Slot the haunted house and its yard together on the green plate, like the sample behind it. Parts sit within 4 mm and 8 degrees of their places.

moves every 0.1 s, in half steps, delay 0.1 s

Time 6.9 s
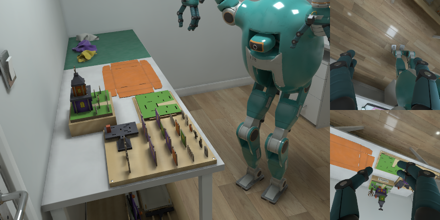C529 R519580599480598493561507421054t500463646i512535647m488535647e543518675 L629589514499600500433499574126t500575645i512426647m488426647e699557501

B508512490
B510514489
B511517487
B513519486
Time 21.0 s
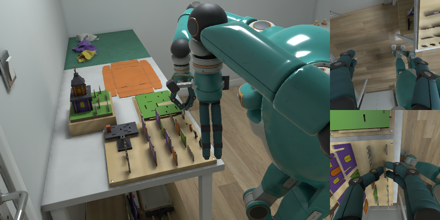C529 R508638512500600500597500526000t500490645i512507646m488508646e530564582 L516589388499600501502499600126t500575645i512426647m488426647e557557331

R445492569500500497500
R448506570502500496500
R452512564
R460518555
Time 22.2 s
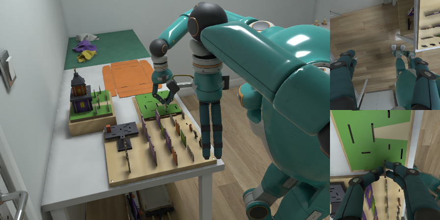C529 R490645535504600501596496526000t500490645i512507646m488508646e537566588 L516589388499600501502499600126t500575645i512426647m488426647e557557331

R500500500
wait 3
R500502500
R500504500
R503508500499502498500
R503510500
hold
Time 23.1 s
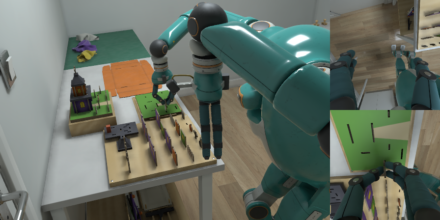C529 R490646535504600501597496526000t500490645i512507646m488508646e537566588 L516589388499600501502499600126t500575645i512426647m488426647e557557331

R500504500
R500504500502500499500
R500506500
R500506500
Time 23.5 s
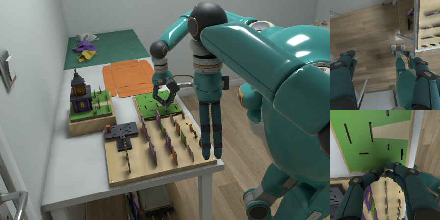C529 R490647536505600501597495525000t500490645i512507646m488508646e537567588 L516589388499600501502499600126t500575645i512426647m488426647e557557331

R500508500
R500508500
R500506500
hold
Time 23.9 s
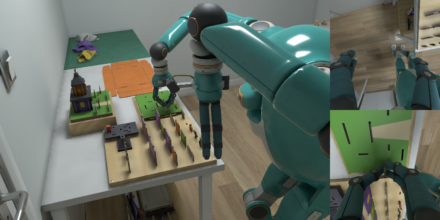C529 R490648536505600501597495525000t500490645i512507646m488508646e536568588 L516589388499600501502499600126t500575645i512426647m488426647e557557331

hold
hold
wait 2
R500506500
R500510500
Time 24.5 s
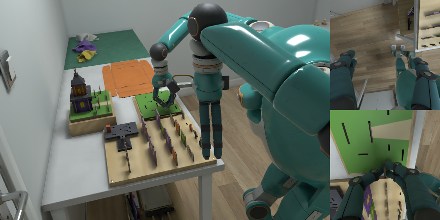C529 R490649536505600501597495525000t500490645i512507646m488508646e536568588 L516589388499600501502499600126t500575645i512426647m488426647e557557331

R500512500
R500508500t500505498i500495498m500496498
Rt500502499i500498499m500499499
R500502500t500499500i500501500m500501500
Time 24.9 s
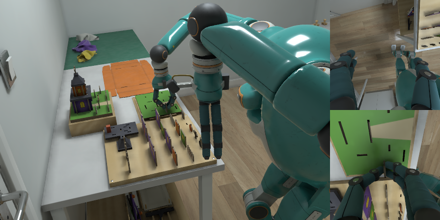C529 R490651535505600501597495525000t500490645i512507646m488508646e536569588 L516589388499600501502499600126t500575645i512426647m488426647e557557331

Rt500498500i500502500m500502500
Rt500496500i500504500m500503500
Rt500496500i500504500m500504500
Ri500505500m500504500
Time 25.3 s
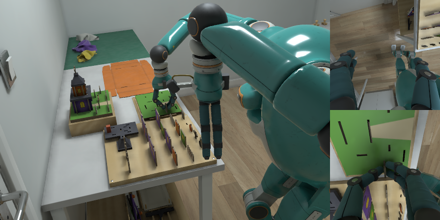C529 R490651535505600501597495525005t500487645i512510646m488510646e536569588 L516589388499600501502499600126t500575645i512426647m488426647e557557331

hold
Rm500502500
hold
Rt500499501
Rm500501501
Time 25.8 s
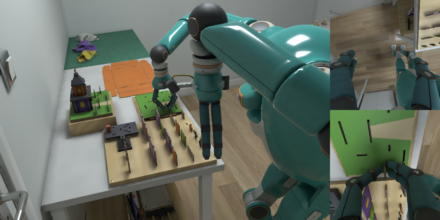C529 R490651535505600501597495525013t500484646i512514646m488514647e536569588 L516589388499600501502499600126t500575645i512426647m488426647e557557331

hold
R500498500
R500486500
R500472500
R502456499
R508448494
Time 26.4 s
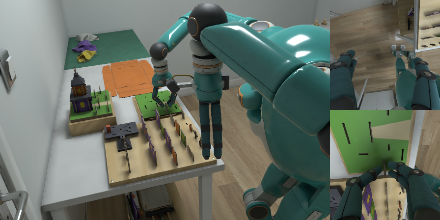C529 R490647536505600501597495525013t500484646i512514646m488515647e536568588 L516589388499600501502499600126t500575645i512426647m488426647e557557331

R522450480498500501500e514470504
R541460465498500504500e513474503
R558478448499500506500
R568496441499500506500
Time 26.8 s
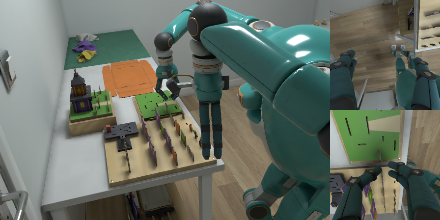C529 R497637530503600500597497525013t500484646i512514646m488515647e539562589 L516589388499600501502499600126t500575645i512426647m488426647e557557331

R557514449
R540526463498500501500
R524528478
R509520492
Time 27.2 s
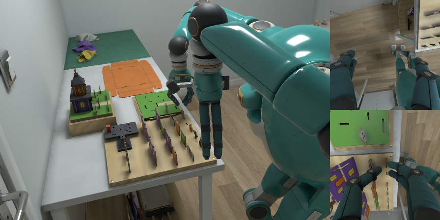C529 R508641520500600500597500525013t500484646i512514646m488515647e537564587 L516589388499600501502499600126t500575645i512426647m488426647e557558331

R503512497
hold
hold
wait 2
R500512500
